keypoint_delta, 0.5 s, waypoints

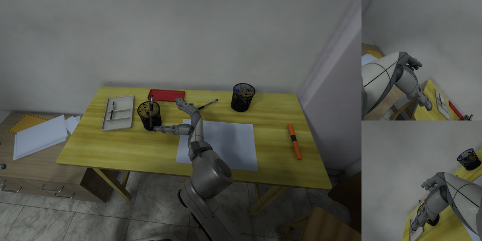R -61 426 368, -84 9 54, 54 0 84, 104, tips 9 -10 133, 25 112 135, 7 113 135, -11 113 131. L -621 482 281, 74 12 67, 67 6 -74, 104, tips 9 10 133, 25 -112 135, 7 -113 135, -11 -113 131. Base. Camera 627, -4 78 62, 100 6 0

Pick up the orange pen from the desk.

R501500501 L501500500 B497508469
